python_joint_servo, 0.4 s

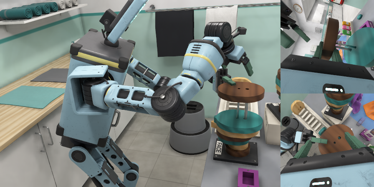R joints 110 35 -51 86 -100 93 7, 612 -182 377, 44 37 -82, 64 -77 0, 110. L joints 70 -7 -32 78 72 -44 50, 602 -164 289, 33 -94 -1, 0 1 -100, 27. Torso joints 448. Base. Camera 341 -1202 765, -11 90 -42, 99 7 -10
right.servo_j([1.916, 0.605, -0.884, 1.497, -1.751, 1.630, 0.128])
right.gripper.move(0.110)
left.servo_j([1.222, -0.116, -0.556, 1.367, 1.252, -0.767, 0.873])
left.gripper.move(0.027)
torso.move(0.448)
base.move(0.000, 0.000, 0.000)

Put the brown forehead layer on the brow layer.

right.servo_j([1.915, 0.605, -0.884, 1.498, -1.751, 1.629, 0.128])
left.servo_j([1.209, -0.118, -0.558, 1.362, 1.259, -0.757, 0.851])
left.gripper.move(0.000)
